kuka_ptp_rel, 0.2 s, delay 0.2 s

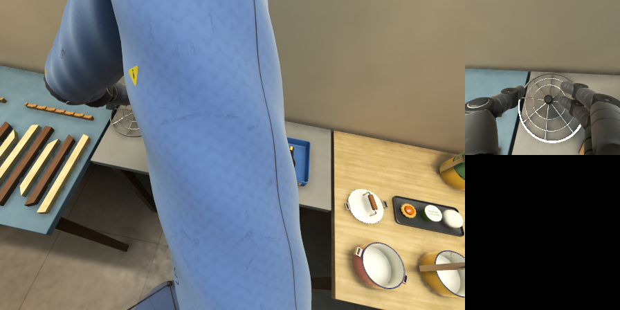R joints 133 -16 -131 101 -36 -10 -64, 790 318 133, 63 22 -75, 10 -97 -21, 63, tips 0 -44 177, 15 42 178, -15 42 178. Torso joints 538. Base. Camera 289 -118 779, 47 4 -88, 19 -98 6

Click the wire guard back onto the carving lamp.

PTP_REL {A1 -3.03, A2 1.44, A3 1.97, A4 0.09, A5 -2.99, A6 -3.34, A7 -12.67}
GRIP(63.3)
